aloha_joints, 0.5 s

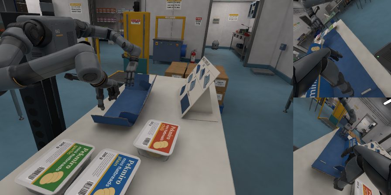R joints 7 61 5 108 105 -88 -59, 475 -326 159, 2 13 -99, 16 98 13, 52, tips 17 4 121, 28 95 124, 6 51 104, -13 41 90. L joints 45 74 -58 120 103 -52 -46, 463 143 90, 0 0 -100, 2 100 0, 96, tips 17 13 122, 29 -106 123, 6 -107 124, -18 -107 121. Torso joints 715. Base. Camera 716 -943 476, -11 90 -42, 99 13 3
[0.793, 1.288, -1.013, 2.099, 1.791, -0.913, -0.809, 1.00, 0.017, 0.013, 0.122, 0.029, -0.106, 0.123, 0.006, -0.107, 0.124, -0.018, -0.107, 0.121, 0.114, 1.068, 0.093, 1.879, 1.834, -1.527, -1.032, 0.54, 0.017, 0.004, 0.121, 0.028, 0.095, 0.124, 0.006, 0.051, 0.104, -0.013, 0.041, 0.090, 0.715, 0.000, 0.000, 0.000]

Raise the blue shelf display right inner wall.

[0.793, 1.288, -1.013, 2.099, 1.791, -0.913, -0.809, 1.00, 0.017, 0.013, 0.122, 0.029, -0.106, 0.123, 0.006, -0.107, 0.124, -0.018, -0.107, 0.121, 0.114, 1.068, 0.093, 1.879, 1.834, -1.527, -1.032, 1.00, 0.017, -0.013, 0.122, 0.029, 0.106, 0.123, 0.006, 0.107, 0.124, -0.018, 0.107, 0.121, 0.715, 0.000, 0.000, 0.000]
